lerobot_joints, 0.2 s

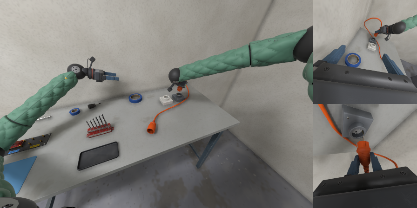R joints 113 23 -124 100 -123 72 -62, 912 -78 129, 69 -28 -67, 46 88 11, 31. L joints 33 64 -17 110 -68 51 -28, 775 378 237, 51 -80 -31, -81 -57 14, 110. Torso joints 574. Camera 148 16 526, 78 10 -62, 13 -99 0
{"right_j1.pos": 113.3, "right_j2.pos": 23.0, "right_j3.pos": -123.8, "right_j4.pos": 100.5, "right_j5.pos": -123.1, "right_j6.pos": 71.6, "right_j7.pos": -61.6, "right_grip.pos": 28, "left_j1.pos": 33.0, "left_j2.pos": 63.7, "left_j3.pos": -16.8, "left_j4.pos": 109.5, "left_j5.pos": -68.2, "left_j6.pos": 51.4, "left_j7.pos": -27.9, "left_grip.pos": 100, "t1.pos": 573.8}

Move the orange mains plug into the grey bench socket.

{"right_j1.pos": 113.5, "right_j2.pos": 22.6, "right_j3.pos": -124.9, "right_j4.pos": 100.4, "right_j5.pos": -122.8, "right_j6.pos": 70.2, "right_j7.pos": -67.2, "right_grip.pos": 0, "left_j1.pos": 33.0, "left_j2.pos": 63.7, "left_j3.pos": -16.9, "left_j4.pos": 109.6, "left_j5.pos": -68.2, "left_j6.pos": 51.4, "left_j7.pos": -27.9, "left_grip.pos": 100, "t1.pos": 573.9}
